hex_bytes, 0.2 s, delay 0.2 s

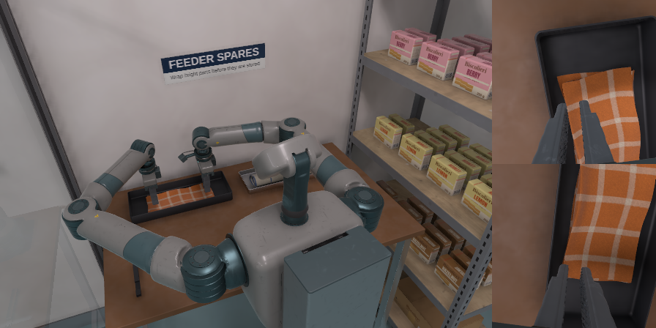R -208 946 1214, -4 99 12, -31 -12 94, 16. L -415 946 1145, -4 99 12, -31 -13 94, 16. Base. Camera 1024, -3 57 82, 100 4 0

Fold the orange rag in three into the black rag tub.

800806803800800800DF5801805806800800800DF5800800800
